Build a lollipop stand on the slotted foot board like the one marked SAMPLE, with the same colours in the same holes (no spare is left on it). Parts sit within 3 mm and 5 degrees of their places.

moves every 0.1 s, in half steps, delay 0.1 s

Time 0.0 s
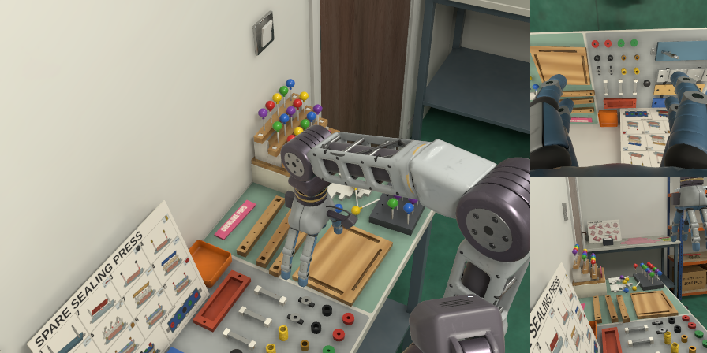C543 R510755474500600499448500415126t518426647i518574647m482574647r482426647e573664410

hold
R502494499
R502480499e504482499
R504462499e506464500
R503450497e507452502
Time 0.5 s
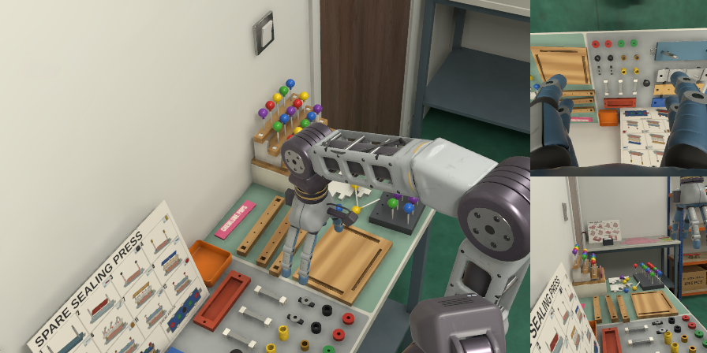C543 R511751474500600499448500415126t518426647i518574647m482574647r482426647e574661409

R501450497e507452502
R500450500e504452505
R499458503e501452508
R495474504e498458511
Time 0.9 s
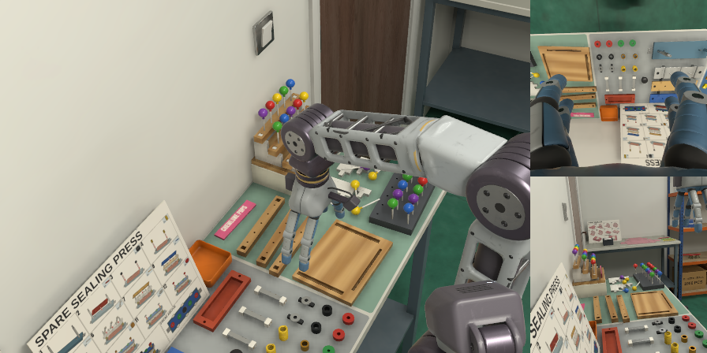C543 R511741474500600499448500415126t518426647i518574647m482574647r482426647e575651410

hold
hold
hold
hold
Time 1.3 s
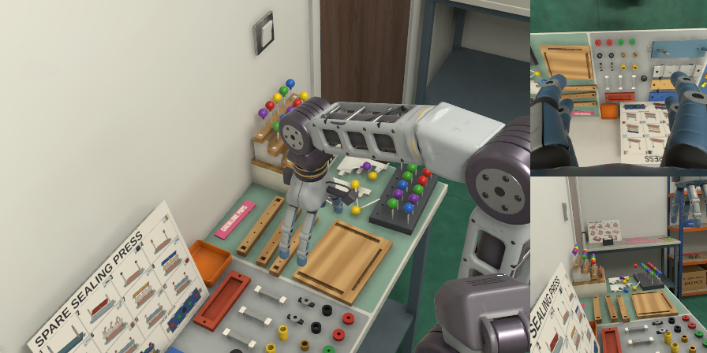C543 R510740474500600499448500415126t518426647i518574647m482574647r482426647e574648411

hold
hold
B500497500
B500490500
B500482500
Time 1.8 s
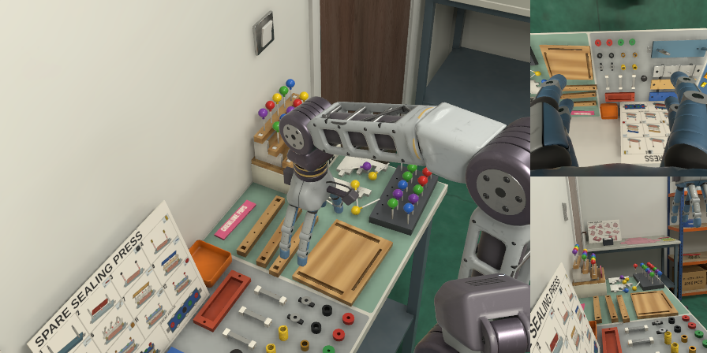C543 R511740475500600499448500415126t518426647i518574647m482574647r482426647e575648412

B500474500
B500468500
B500461500
B500454500
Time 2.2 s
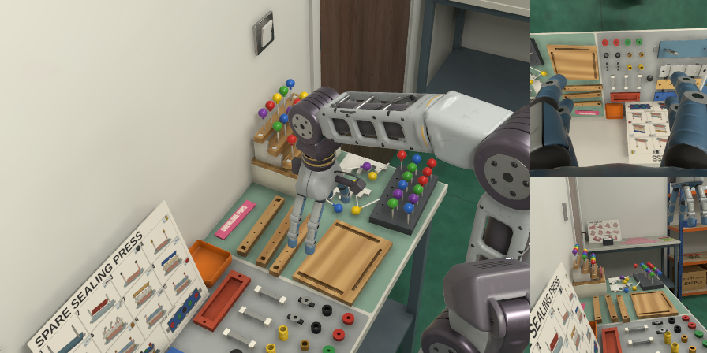C543 R516740484500600499448500415126t518426647i518574647m482574647r482426647e581648423

B500448501
B500443501
B500438500
B500433500
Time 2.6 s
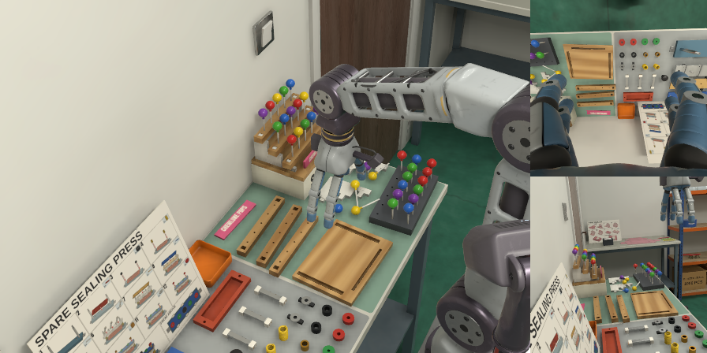C543 R527740502500600499448500414126t518426647i518574647m482574647r482426647e593648442

B500429500
B500426501
B500424501
B500422501
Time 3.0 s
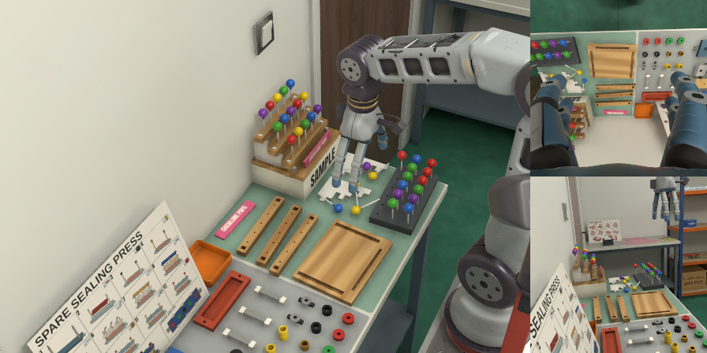C543 R542740526500600499448500414126t518426647i518574647m482574647r482426647e608648467

B500421500
B500421500
B499422500
B499423500
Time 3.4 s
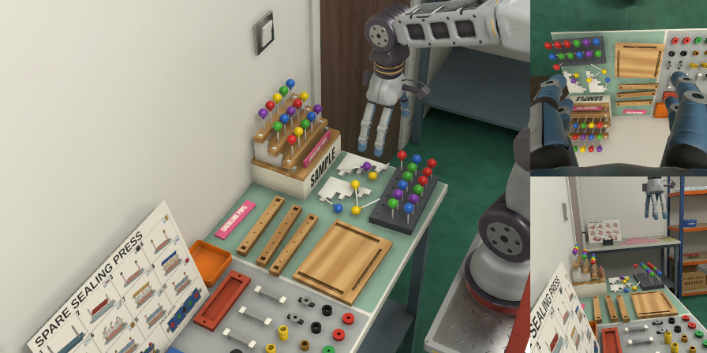C543 R558740553500600499448499414126t518426647i518574647m482574647r482426647e624648494

R500500500 B500424500
B500427501
B500430501
B500435500
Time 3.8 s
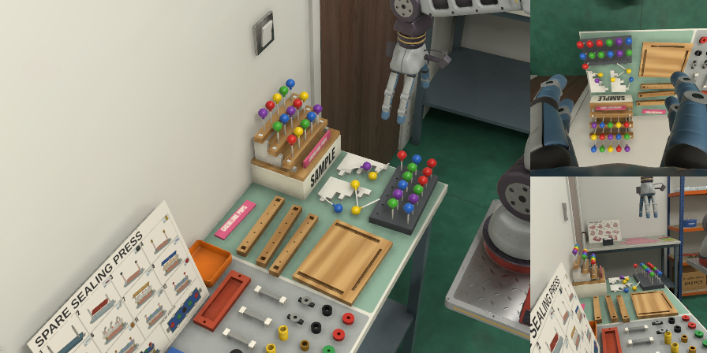C543 R573740579500600499448499414126t518426647i518574647m482574647r482426647e639648519

B500439500
B499445500
B500450501
B500456500
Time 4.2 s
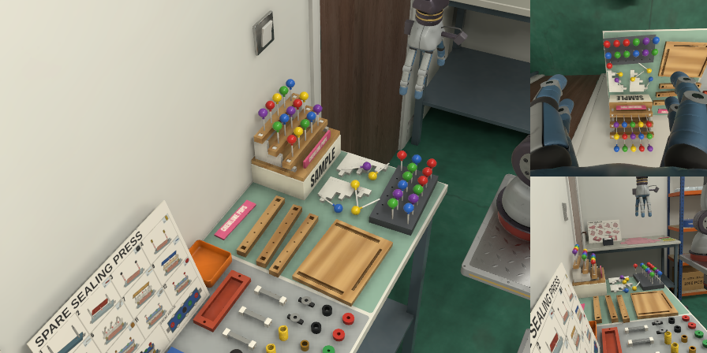C543 R585740599500600499448499414126t518426647i518574647m482574647r482426647e651648539

B500463500
B500470500
B500477500
B499485500
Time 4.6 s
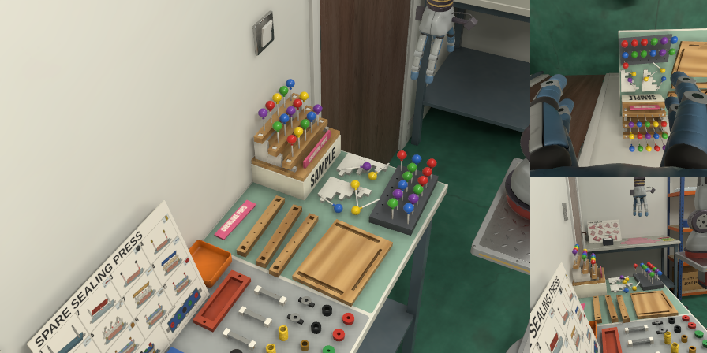C543 R592740612500600499449499414126t518426647i518574647m482574647r482426647e657648550

B500492500
hold
hold
hold
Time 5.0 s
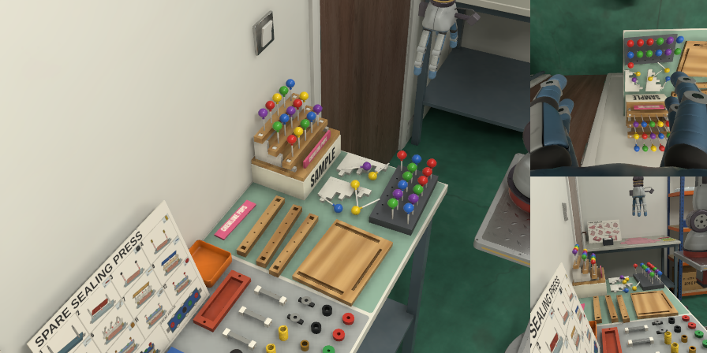C543 R594740614500600499449499414126t518426647i518574647m482574647r482426647e658648551

hold
hold
R493512498495504498500t500502500i500498500m500498500r500502500
R484522495489510498500t500506500i500494500m500494500r500506500
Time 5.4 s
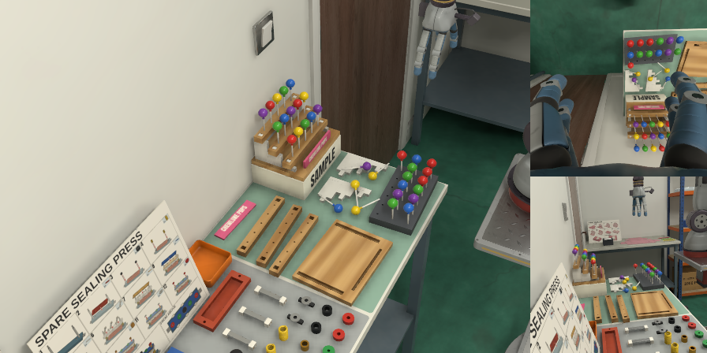C543 R594741614500600498448499415126t518427647i518573647m482573647r482427647e658648552

R477534493484512495500t500509500i500491500m500491500r500509500
R476536491484514495500t500510500i500490500m500490500r500510500
R470546491481514494500t500509500i500490500m500490500r500510500
R467548490480516492500t500507500i500490500m500490500r500510500
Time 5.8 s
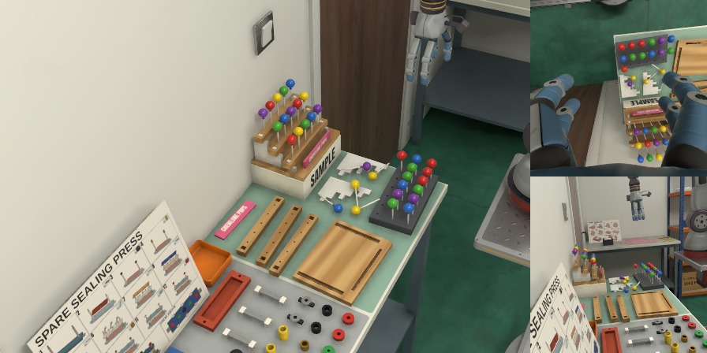C543 R589748612503599487440491421107t518438647i518561647m482561647r482439647e649648560

R465552491478516493500t500506500i500489500m500489500r500511500
R464552489478518493500t500505500i500489500m500489500r500511500
R464554489480518492500t500506500i500489500m500489500r500511500
R464554489480518490500t500507500i500489500m500489500r500511500
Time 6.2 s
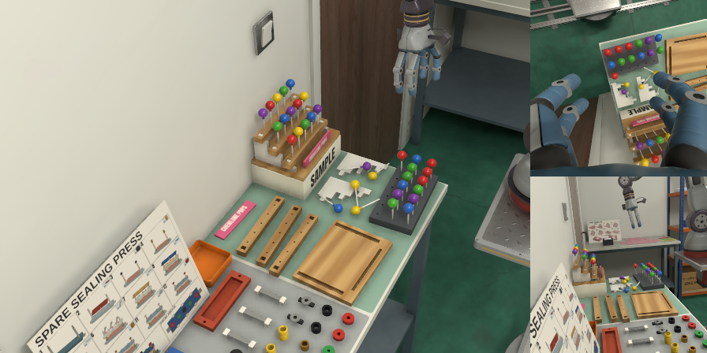C543 R581760609507595470429484431084t518447647i518547647m482547647r482453647e637651571

R464552489480518492500t500508500i500489500m500489500r500511500
R465554491480518492500t500508500i500489500m500489500r500511500
R466554488482518489500t500509500i500488500m500488500r500512500
R464554489482518489500t500509500i500488500m500488500r500512500
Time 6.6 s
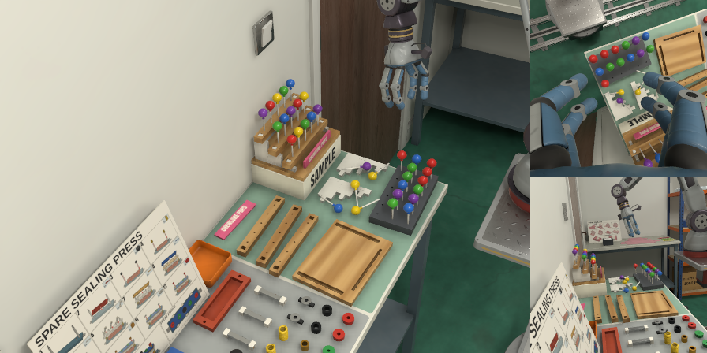C543 R574770606510590457420481443060t518457647i518534647m482534647r482466647e625656582

R464552489482518489500t500509500i500494500m500494500r500506500
R466552488484518491500t500509500i500495500m500495500r500505500
R464554489483518489500t500510500i500496500m500496500r500504500
R466554488483518489500t500506500
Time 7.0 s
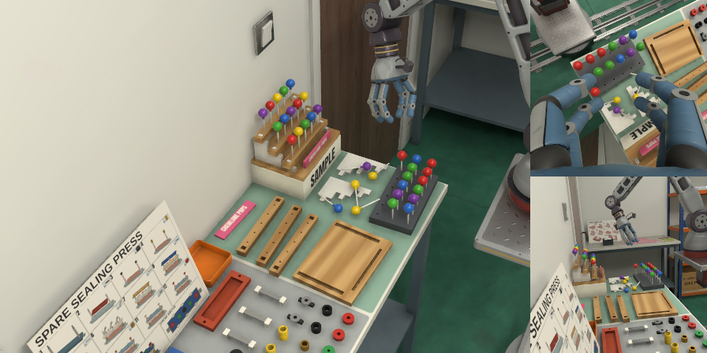C543 R567781604510583445412482456042t518469647i518527647m482527647r482473647e614663591

R464556489483520489500t500506500
R466552486486520490500t500503499i500496499m500496499r500504499
R464554489486518490500t500507498i500491497m500491497r500509497
R466554488485518488500t500502500i500500499m500500499r500500499
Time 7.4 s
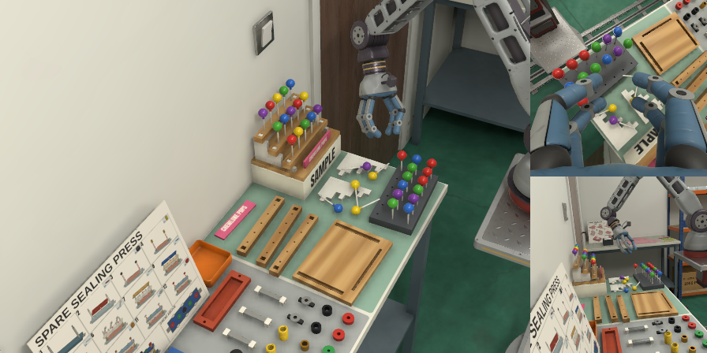C543 R561790601509577437407485468033t518474646i518523646m482523646r482477646e604672599

R466554488485518488500i500503501m500503501r500497501
R466552488488518489500
R464552489488518489500
R466554488488518489500i500501500m500501500r500499500
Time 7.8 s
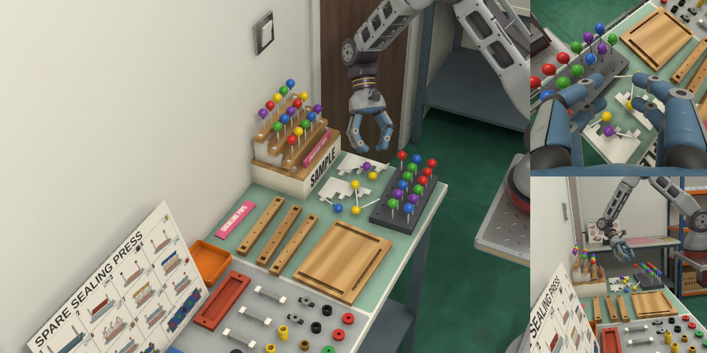C543 R554800599507570429402491481035t518474647i518525647m482525647r482475647e595682606

R466552488488518489500
R468550488488516489500
R469548490490516489500
R473546490490514491500
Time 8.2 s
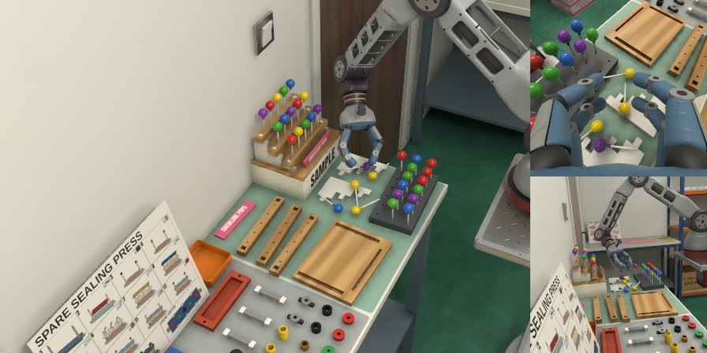C543 R547810596505563423400498492035t518474647i518526647m482526647r482474647e587693610

R483540493494510496500
R490534497
R497526499
R500522500
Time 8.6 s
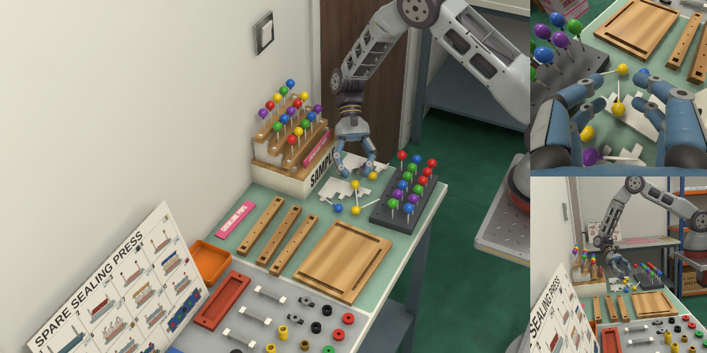C543 R545817595502561421400500497035t518474647i518526647m482526647r482474647e584700612

hold
hold
R500500500
hold
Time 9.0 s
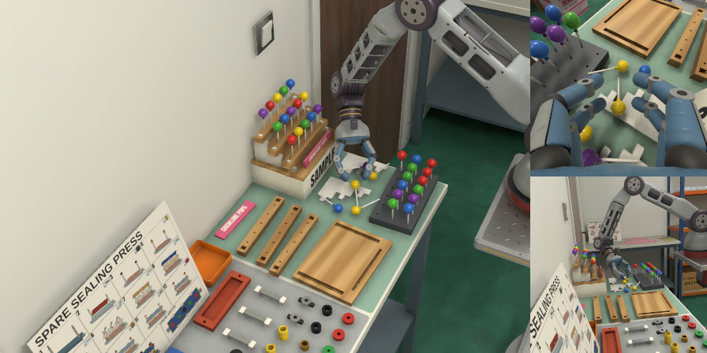C543 R545819595502561421400500497035t518474647i518526647m482526647r482474647e583701613

hold
R502514499499504498500
R504530499499508498500
R504536501
R502530499
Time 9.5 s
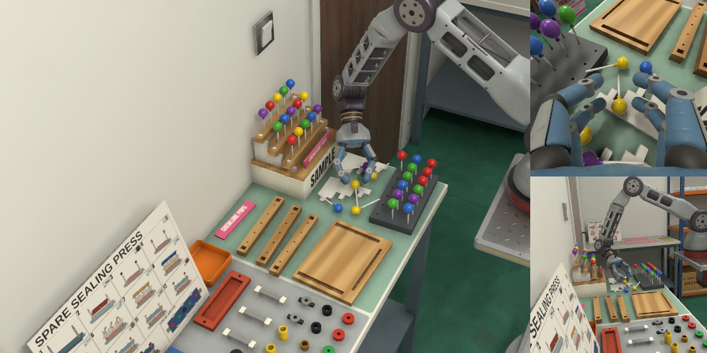C543 R545824595500561421400501500035t518474647i518526647m482526647r482474647e583704615

R500518500
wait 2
Rt500502500i500498500m500498500r500502500
Rt500506500i500495500m500495500r500505500
Ri500495500m500495500r500505500
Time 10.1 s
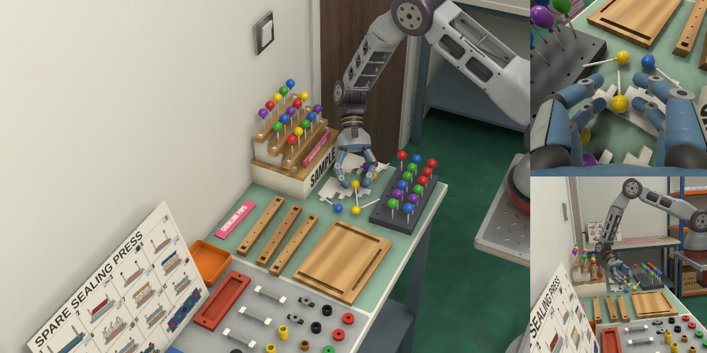C543 R545826595500561421400500500034t518475647i518525647m482525647r482475647e582705615

Rt500506500i500495500m500495500r500505500
Rt500506500i500495500m500495500r500505500
Rt500506500i500495500m500495500r500505500
Rt500506500i500495500m500498500r500502500
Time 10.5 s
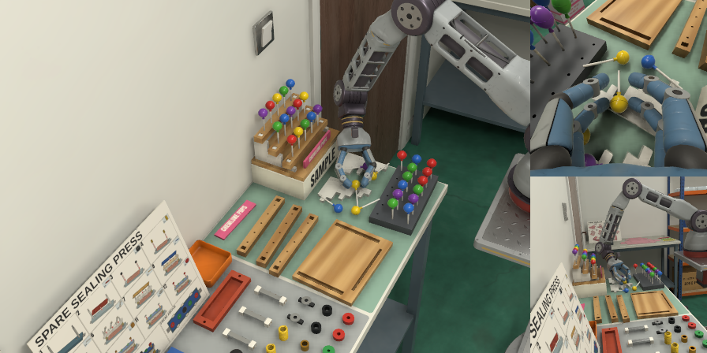C543 R545826595500561421400500500020t518483647i518519647m482520647r482480647e582705615

Rt500506500i500495500m500500499r500500499
Rt500505500i500495500m500500499r500500499
Rt500506500i500495500
Rt500506500i500495500
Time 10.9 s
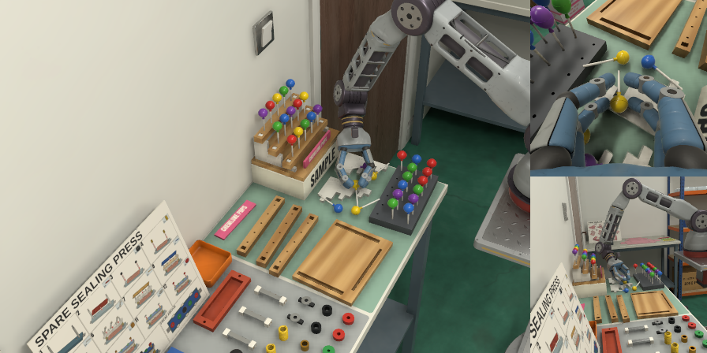C543 R545826595500561421400500500007t518490647i518513647m482520647r482480647e582705615

Ri500494500
Ri500494500
Ri500494500
Rt500504498i500495497m500495499r500505499
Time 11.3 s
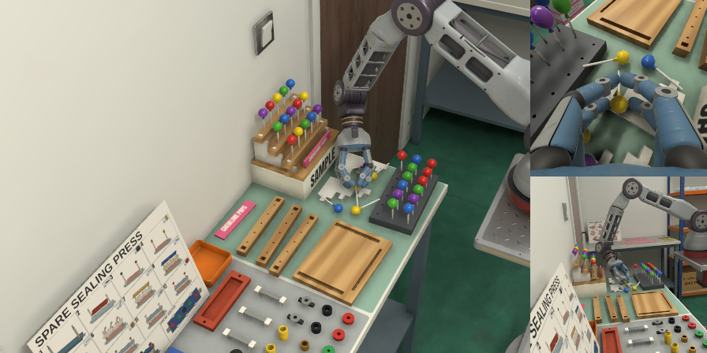C543 R545826595500561421400500500000t518495647i518508647m482520647r482480647e582705615

Rt500505498
hold
Rt500504498
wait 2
R500474500
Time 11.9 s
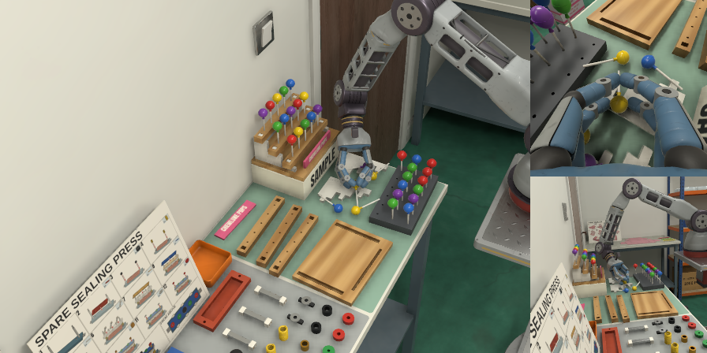C543 R545826595500561421400500500000t518496646i518509646m482519647r482481647e582705615

R502450499501502496500
R507446496508506480500
R510462492515512463500
R509474489524520452500t500502498i500496498
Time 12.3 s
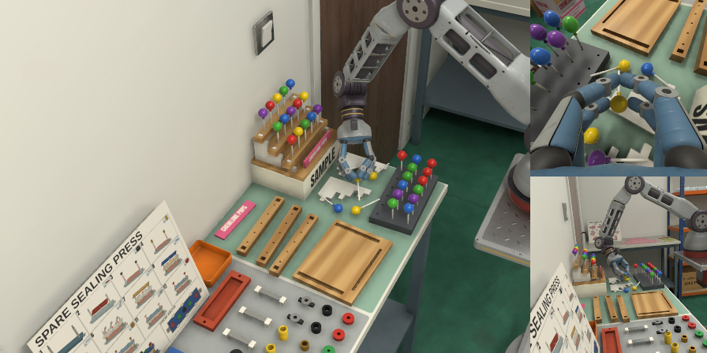C543 R547817594505565424401513505000t518496646i518509646m482519647r482481647e584697611

R511482488528524446500
R513486487532528445500t500502499
R513486489532530447500
R514484487536532450500
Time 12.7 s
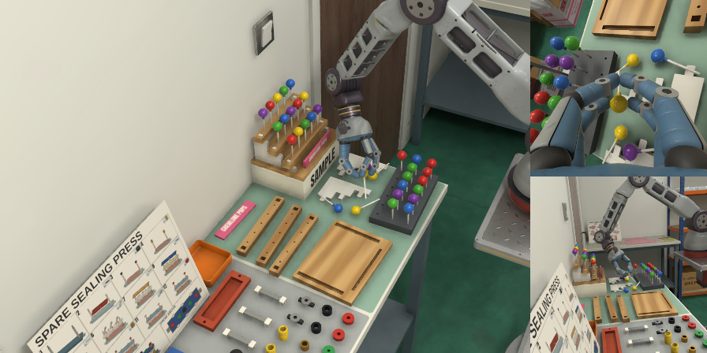C543 R549814592518575436415544528000t518495646i518508646m482519647r482481647e584690602

R514486485539532453500
R516486484542534456500
R514486487543536460500
R516486486546538463500
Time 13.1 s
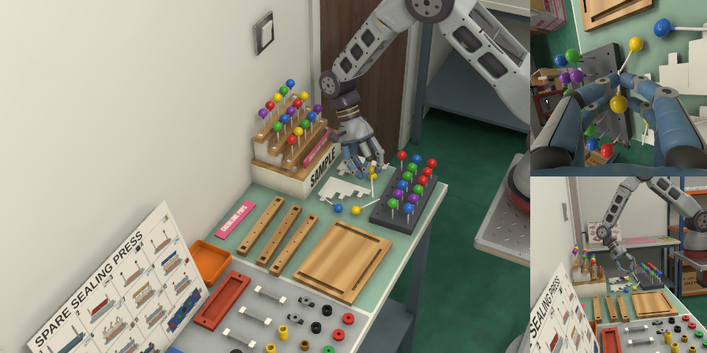C543 R553812590530583453441555559000t518495646i518508646m482519647r482481647e585684593

R516486484548540467500
R518488483549540470500
R516486484550542474500
R516486484550544481500
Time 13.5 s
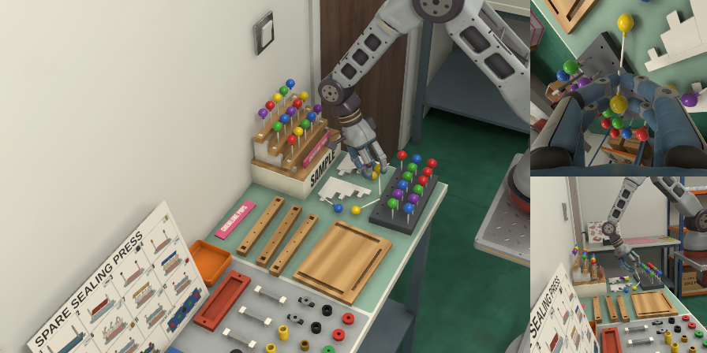C543 R556809588538589473472539588000t518495646i518508646m482519647r482481647e586678583

R518486485552544484500
R516488486549542489500
R514494487544536493500
R509506490528526497500
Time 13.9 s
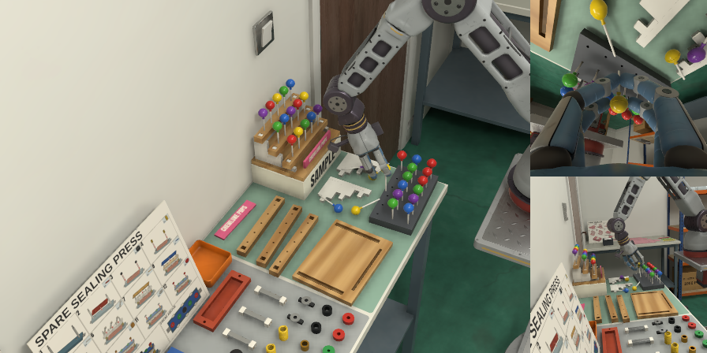C543 R560807585540591492501508600000t518495646i518508646m482519647r482481647e589673575

R506518494516514499500
R504518499
hold
hold
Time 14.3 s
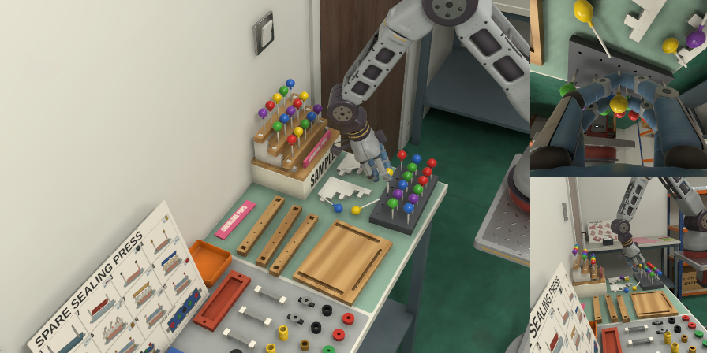C543 R561810585540592497507501600000t518495646i518508646m482519647r482481647e587674573

hold
hold
R496504499499500504500i500497499
R494508500500500506500
R496508501
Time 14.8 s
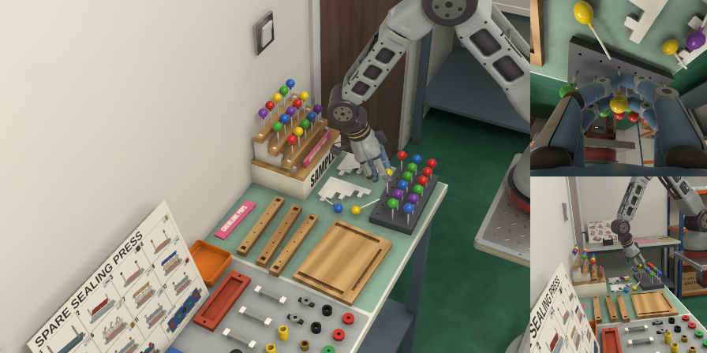C543 R560810585538592496507501600000t518495646i518508646m482519647r482481647e588674573

R501506502
hold
R502502499
hold
hold
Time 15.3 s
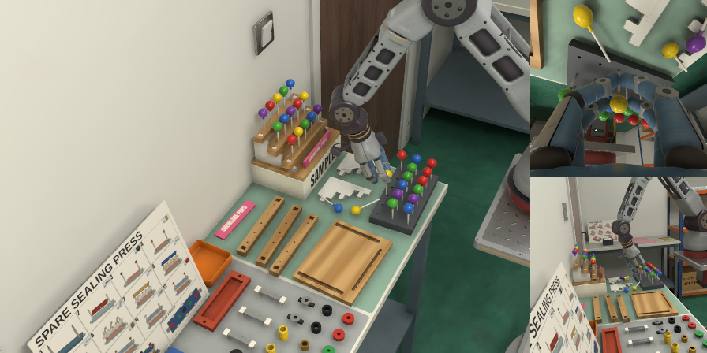C543 R560811585537593496507501600000t518496646i518509646m482519647r482481647e587674574

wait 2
R503504501
R504506501
R504506501
R504504499
R504504499
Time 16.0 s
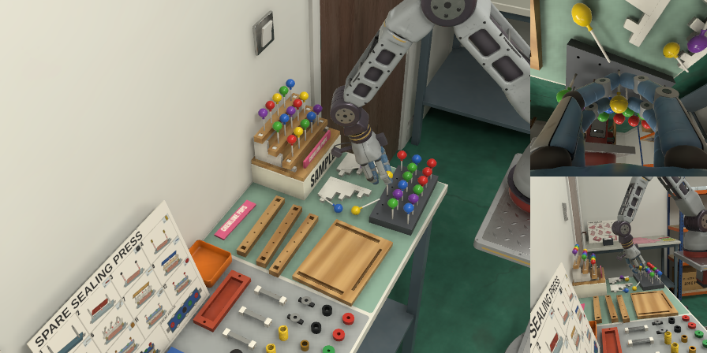C543 R561812585537593496507501600000t518496646i518509646m482519647r482481647e587675574

R504506499
hold
R501506502
R500508500
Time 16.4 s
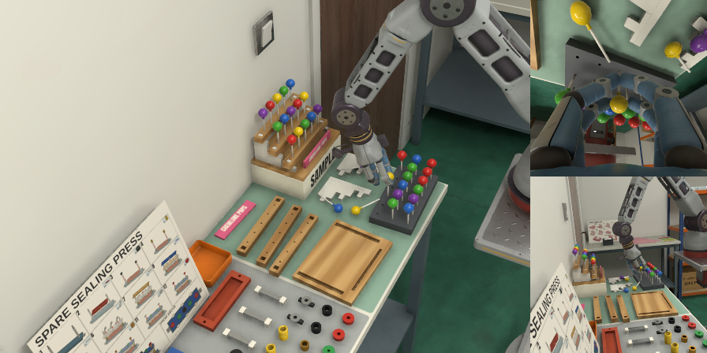C543 R561813585538593496507501600000t518496646i518509646m482519647r482481647e586675574

R500510500
R499510498
R498510501
R498508501
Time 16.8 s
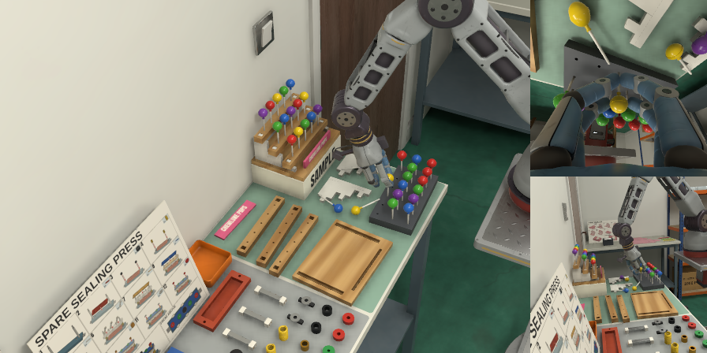C543 R561815585538593496507501600000t518496646i518509646m482519647r482481647e585676574

R500506500
R500506500
R500506500
R500504500
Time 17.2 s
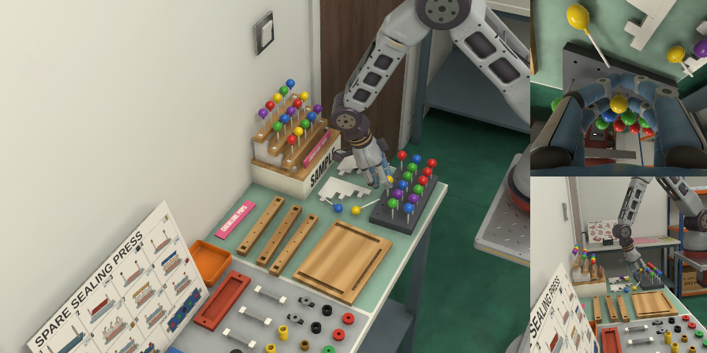C543 R561817585538593496507501600000t518496646i518509646m482519647r482481647e584677575

R500504500
R500500500
hold
hold
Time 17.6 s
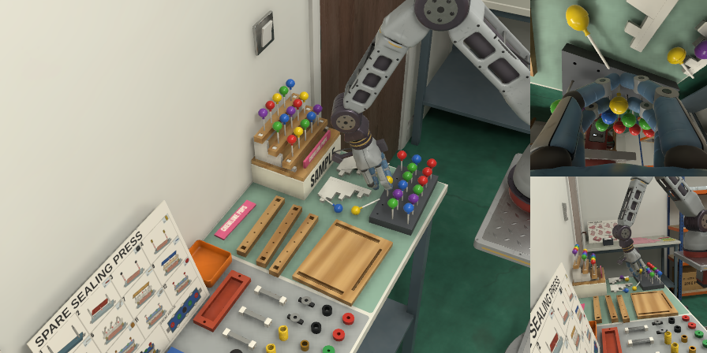C543 R561817585538593497507501600000t518496646i518509646m482519646r482481646e584677575

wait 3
Rt500500499i500498499
Rt500493500i500505500m500500499r500500499
Rt500484501i500513501m500503500r500497500
Rt500482501i500516501m500505500r500495500
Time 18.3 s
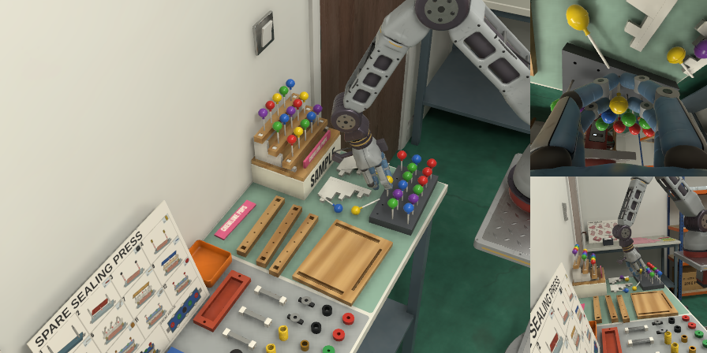C543 R561817585537593496507501600008t518489646i518513646m482520646r482480646e584677575

hold
Ri500506500
hold
Rt500500499i500500499
Rt500501500i500499500
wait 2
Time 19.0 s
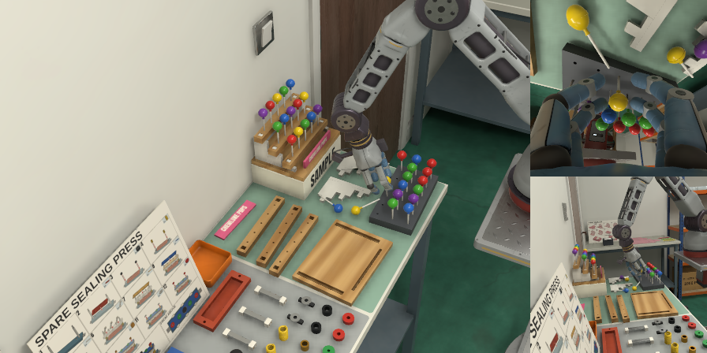C543 R561817585537593496507501600031t518477647i518523647m482524646r482476646e584677575

R497478499501502502500t500498500i500502500m500502500r500498500
R496458499501506508500
R490452497500520525500
R482468498499532540500
R475482494502540548500
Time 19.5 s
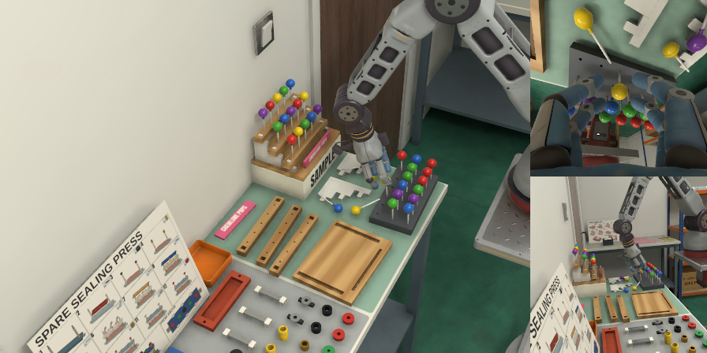C543 R560810584527596494516502599035t518475647i518525647m482525647r482475647e594669574

R468492492504542549500
R460496488507544551500
R456498488511542551500
R451500485518540551500
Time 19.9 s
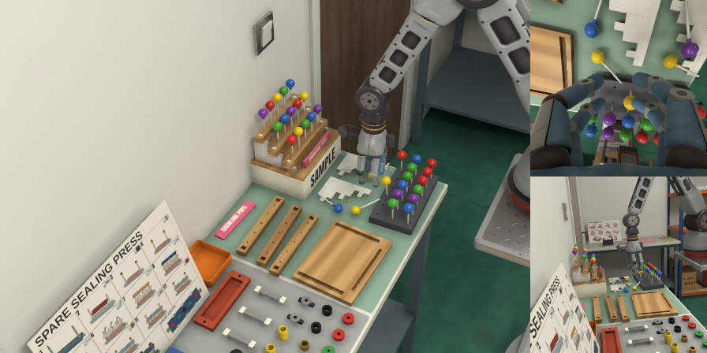C543 R551808583491599495542508590035t518475647i518525647m482526647r482474647e602663571

R447502482521540550500
R445502481530538549500
R443506482536536545500
R449516481543532540500
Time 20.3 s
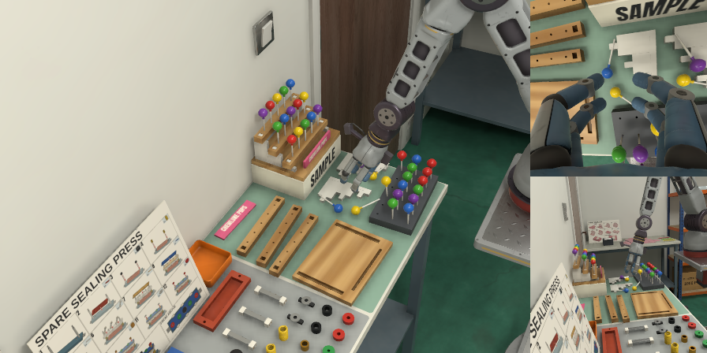C543 R540808581460590518562512578035t518475647i518525647m482526647r482474647e598665562

R454530482548530534500
R467542484550524527500
R478550486546520522500
R490552491530510513500
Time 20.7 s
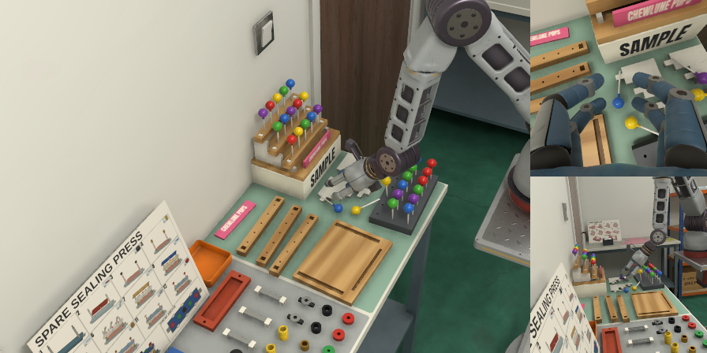C543 R532814579450569552574503567035t518475647i518525647m482526647r482474647e579680546

R496546495
R500528500503500501500
hold
R499502498
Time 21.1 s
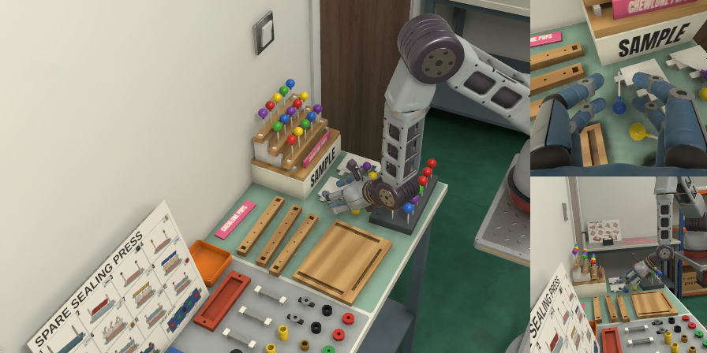C543 R531821579449561560576500565035t518475647i518525647m482526647r482474647e572688543

hold
hold
R498516501500502500500
R499530503500504500500
R499538503
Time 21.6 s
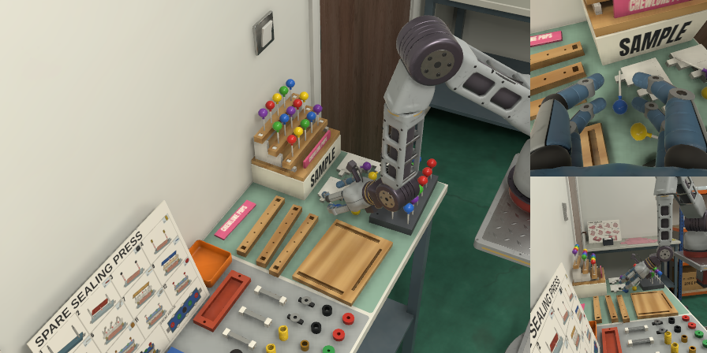C543 R531823579449561560576500565035t518475647i518525647m482526647r482474647e570691542

R503530501
R500518500
hold
hold
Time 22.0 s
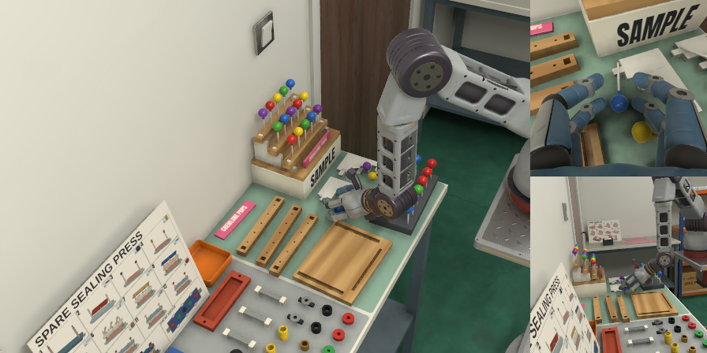C543 R531828579450561561577500564035t518475647i518525647m482526647r482474647e568695542

R500500500t500502500i500498500m500498500r500502500
Rt500505500i500495500m500495500r500505500
Rt500505500i500495500
Rt500505500i500495500m500495500r500505500
Rt500505500i500495500m500495500r500505500
